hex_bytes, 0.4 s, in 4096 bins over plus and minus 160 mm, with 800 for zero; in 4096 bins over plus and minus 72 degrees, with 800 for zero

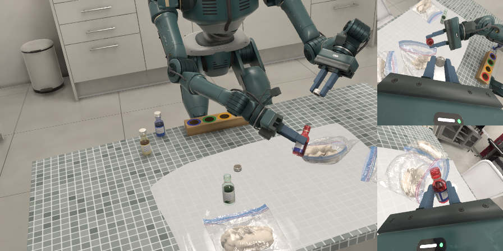R 245 652 1028, 78 42 -46, -10 -64 -76, 30. L 318 553 1135, -62 63 -46, -63 -6 77, 23. Base. Camera 745, -5 48 87, 99 11 0

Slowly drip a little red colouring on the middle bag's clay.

7B68119198127C8722FF6800800800800800800FFF800800800
